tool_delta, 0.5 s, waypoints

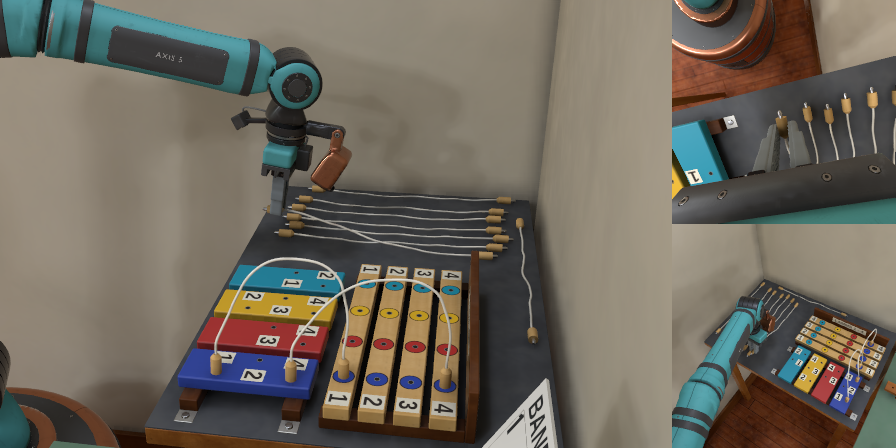R -100 562 1246, -14 99 3, 17 0 99, 13. Base. Camera 642, 0 43 90, 100 0 0

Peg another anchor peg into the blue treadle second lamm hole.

R642405409500467521487 B500500500
